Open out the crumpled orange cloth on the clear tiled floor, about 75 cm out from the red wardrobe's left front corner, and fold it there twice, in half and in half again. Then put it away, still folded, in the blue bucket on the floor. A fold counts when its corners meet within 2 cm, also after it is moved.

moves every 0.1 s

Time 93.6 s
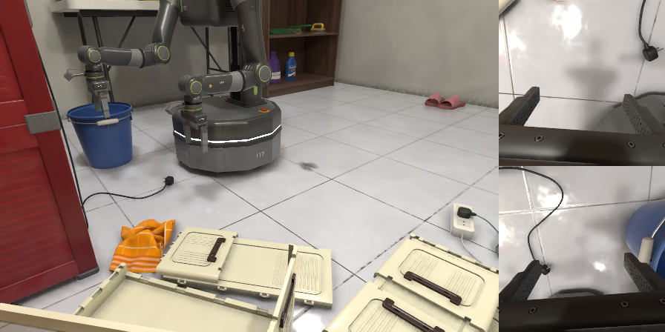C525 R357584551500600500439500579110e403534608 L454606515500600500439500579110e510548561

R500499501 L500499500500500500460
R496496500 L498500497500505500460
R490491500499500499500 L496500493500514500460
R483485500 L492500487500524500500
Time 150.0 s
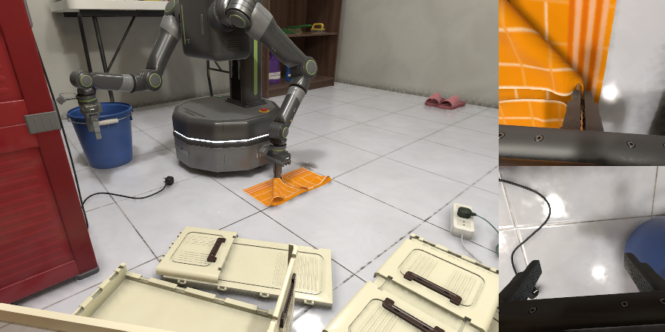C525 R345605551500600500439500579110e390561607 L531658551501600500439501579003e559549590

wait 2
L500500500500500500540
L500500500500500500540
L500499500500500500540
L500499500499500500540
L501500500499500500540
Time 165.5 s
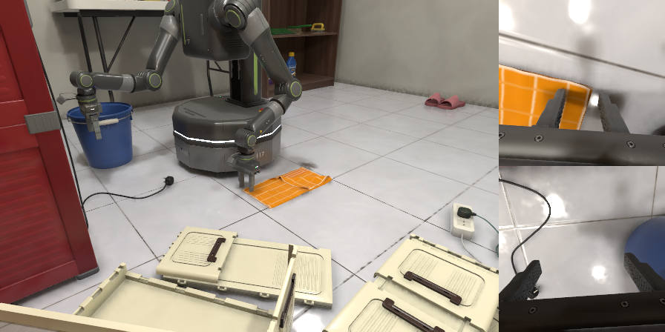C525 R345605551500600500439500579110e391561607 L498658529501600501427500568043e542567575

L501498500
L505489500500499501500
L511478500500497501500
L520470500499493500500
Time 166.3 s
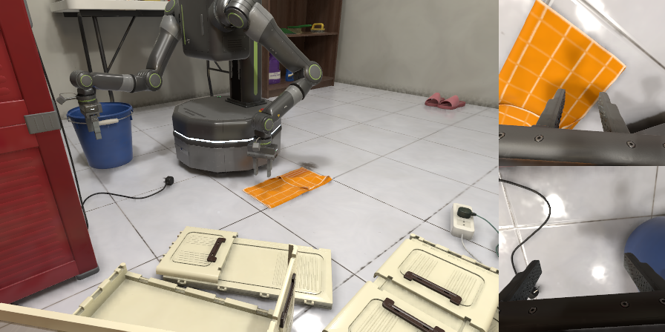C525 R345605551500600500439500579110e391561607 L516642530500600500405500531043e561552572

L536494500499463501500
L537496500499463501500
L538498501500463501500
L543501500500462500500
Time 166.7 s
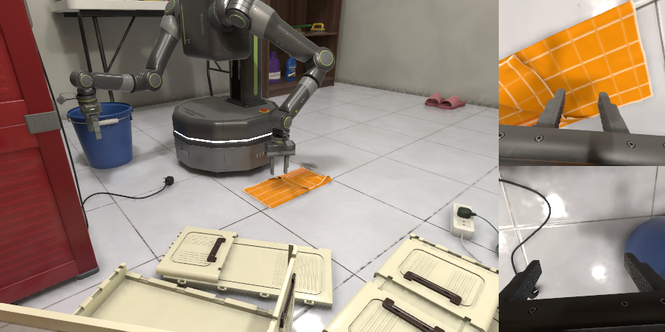C525 R345605551500600500439500579110e390561607 L533641530499600500403499475043e571539569

L548504500500462500500
L550506501500464500500
L548507501500466499500
L537505500500473499500
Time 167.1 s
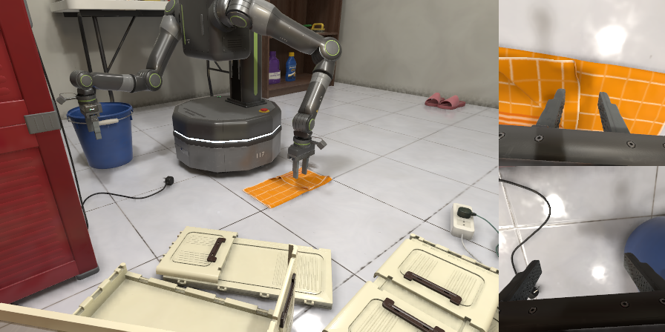C525 R345605551500600500439500579110e390561607 L554644530500600500429500429043e576530567

L525503500500482500500
L513501500499491500500
hold
hold
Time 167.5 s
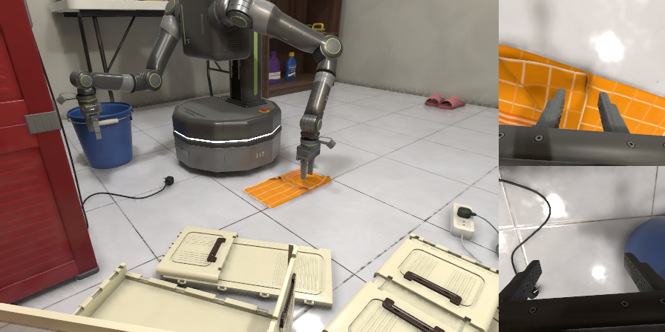C525 R345605551500600500439500579110e390561607 L559644530500600499438499421043e577528566

hold
L499510500500502500490
L499520500501504500500
L500525500
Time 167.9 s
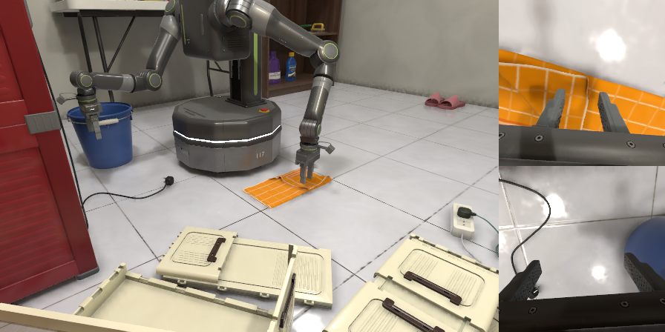C525 R345605551500600500439500579110e390561607 L558650530500600501436500423041e575533567

L500524500
L500519500
L500512500
L500505500
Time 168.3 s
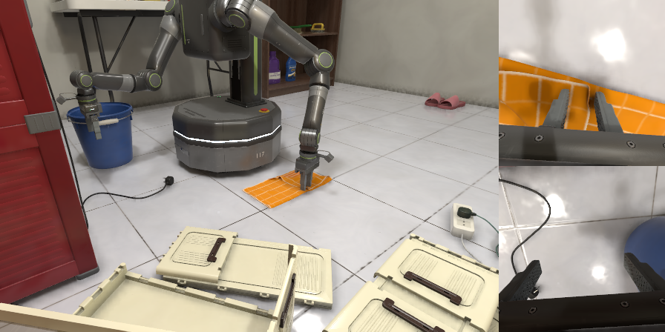C525 R345605551500600500439500579110e390561607 L558658530500600501436500424033e570541567

hold
hold
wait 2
L500499500500501500490
L500500500500501500490
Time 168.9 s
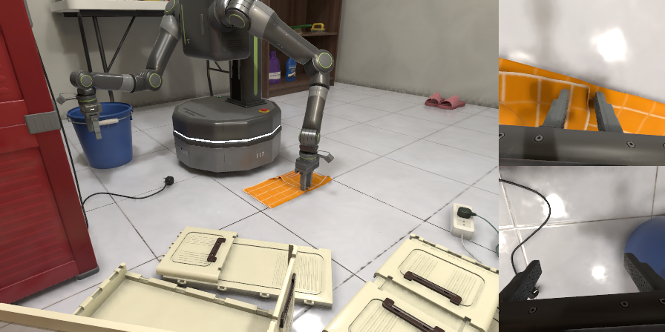C525 R345605551500600500439500579110e390561607 L558658530500600501435500424033e570541567

L500500500499500500490
L500500500
L500500500500500500500
L500500500500500500490
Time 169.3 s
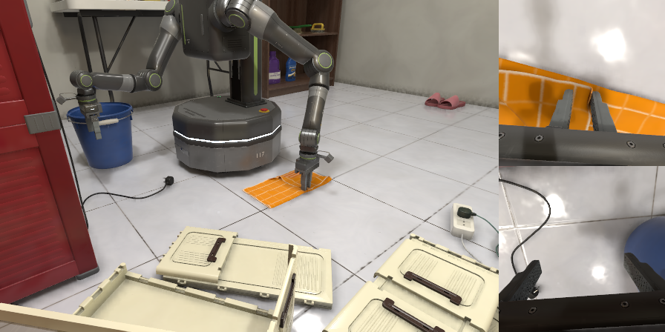C525 R345605551500600500439500579110e390561607 L558658530500600500435500424023e570541567

L500499500500500500490
L500499500500500500490
hold
L500499500500500500493
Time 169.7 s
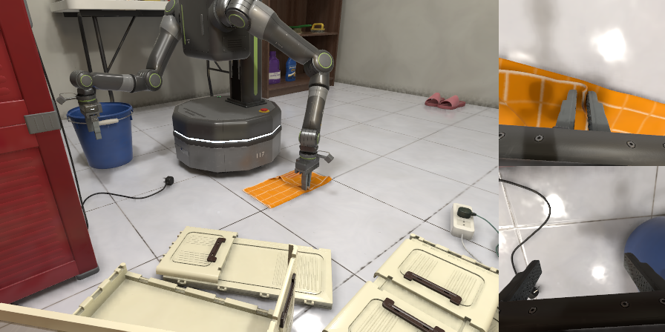C525 R345605551500600500439500579110e390561607 L558658530500600500435500424013e570541567

L500499500500500500493
L500500500500500500493
L500500500500500500495
hold
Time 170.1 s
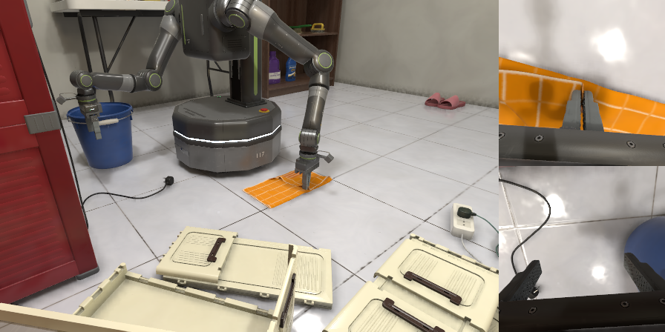C525 R345605551500600500439500579110e390561607 L558658530500600501435500424003e570541567

hold
L500500500499500500495
hold
L500499500500500500500
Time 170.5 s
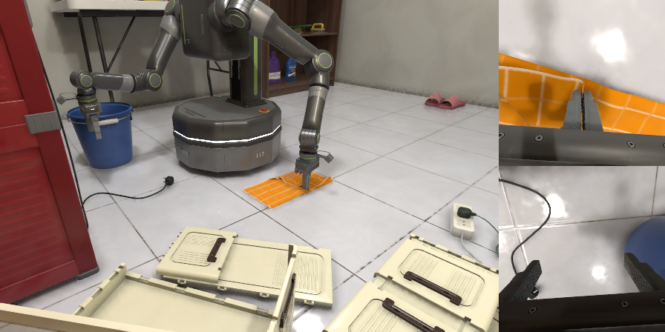C525 R345605551500600500439500579110e390561607 L558658530500600500435500424002e570541567

hold
hold
L500500500
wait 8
L500499500
L500498500
hold
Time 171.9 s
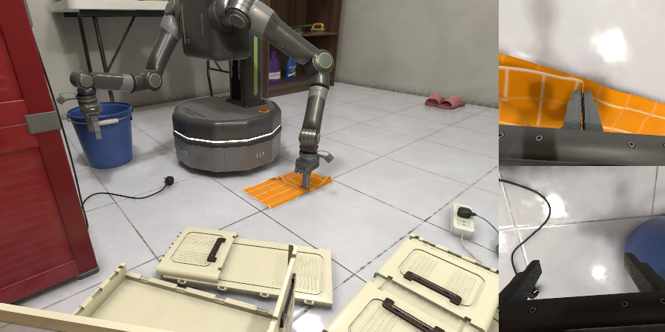C525 R345605551500600500439500579110e390561607 L558657530500600500435500424002e570541567

hold
hold
L500489503500497500500
L500478507500494500500
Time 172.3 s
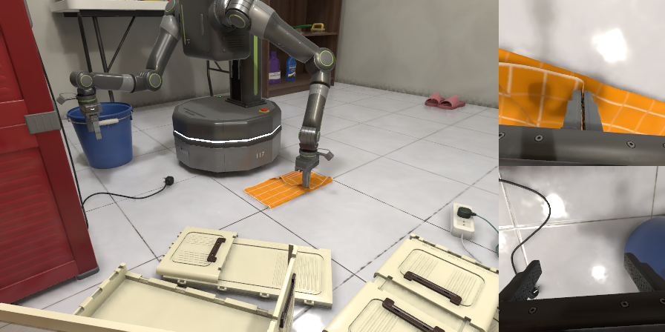C525 R345605551500600500439500579110e390561607 L558654531500600500437500422002e571539567

L502470513500490499500
L502467518501486499500
L503469525503481498500
L503475530505477496500
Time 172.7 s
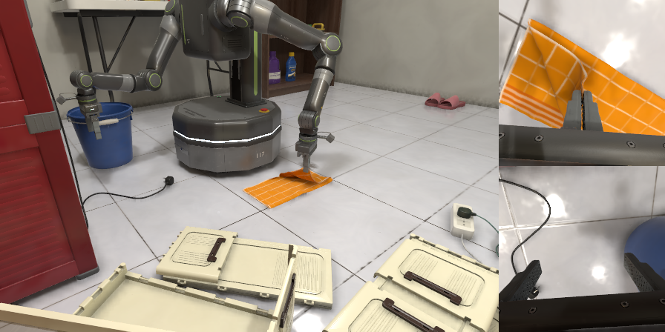C525 R345605551500600500439500579110e390561607 L560641540503600504458505409002e578526571

L503482532507474494500
L503489532509473492500
L503496534509472491500
L503501535508471491500
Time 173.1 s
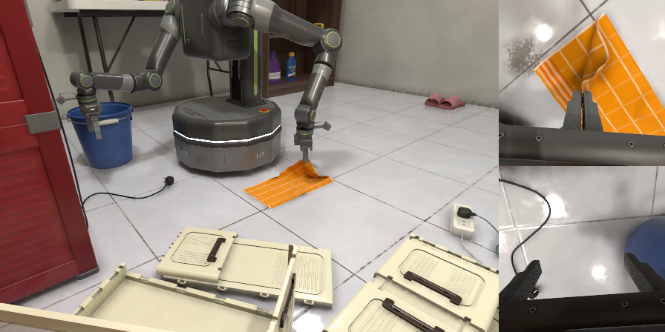C525 R345605551500600500439500579110e390561607 L561637554510598519499519402002e578523577

L504507536506472493500
L504513536503473495500
L503520534498476498500
L503525530493480500500
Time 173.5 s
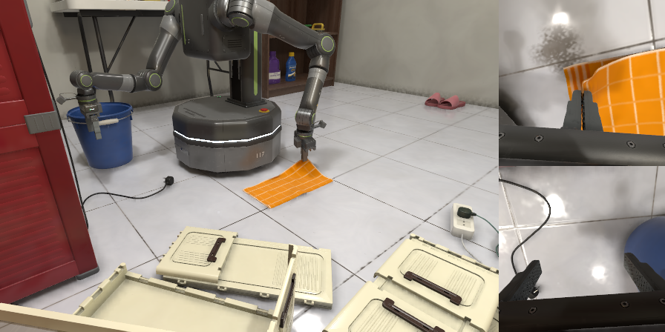C525 R345605551500600500439500579110e390561607 L562644570507597524537520409002e574527587

L503527522490487501500
L502526515488493502500
L500524510487497502500
L500520507488498501500
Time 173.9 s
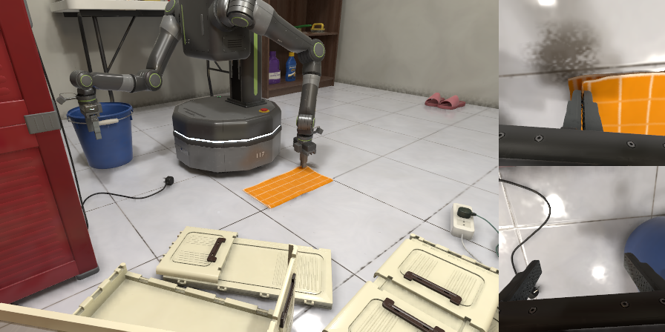C525 R345605551500600500439500579110e390561607 L563656576503600507546505411002e567533598

L501511503493498501500
L501503501
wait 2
L500500500500500500540
L500500500500500500540
